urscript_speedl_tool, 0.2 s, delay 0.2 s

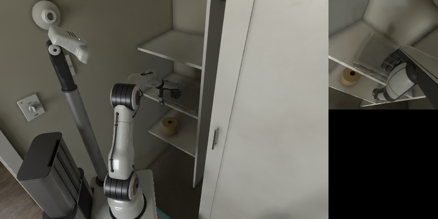R -13 884 1182, 5 100 5, 67 -8 74, 77, tips 21 16 177, 29 115 178, 6 115 178, -18 115 172, -39 117 155. Camera 1798, -3 64 77, 100 4 0

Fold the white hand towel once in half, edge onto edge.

speedl(in_tool([0.123, -0.037, 0.051, 0.12, 0.02, -0.13]), a=5)
rq_move(123)
set_thumb([0.000, 0.016, 0.000])
set_index([0.000, -0.005, 0.000])
set_middle([0.000, -0.005, 0.000])
set_ring([0.000, 0.000, 0.000])
set_little([0.000, 0.000, 0.000])
